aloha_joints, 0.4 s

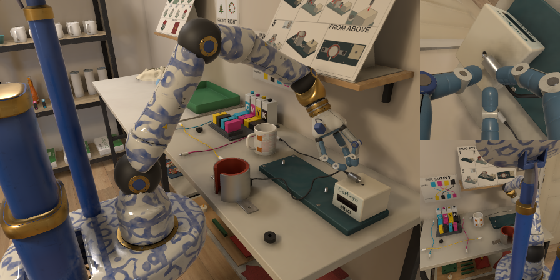R joints 13 25 12 96 -51 60 -72, 561 -188 132, 13 -61 -78, -6 78 -62, 17, tips 0 -18 144, 13 8 143, -14 8 143. Torso joints 411. Base. Camera -66 -675 561, 39 82 -43, 89 -46 -6
[0.233, 0.440, 0.210, 1.674, -0.890, 1.049, -1.258, 0.12, 0.000, -0.018, 0.144, 0.013, 0.008, 0.143, -0.014, 0.008, 0.143, 0.411, 0.000, 0.000, 0.000]

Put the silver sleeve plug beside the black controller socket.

[0.249, 0.476, 0.190, 1.685, -0.916, 0.998, -1.237, 0.20, 0.000, -0.022, 0.147, 0.019, 0.011, 0.146, -0.019, 0.011, 0.146, 0.412, 0.000, 0.000, 0.000]
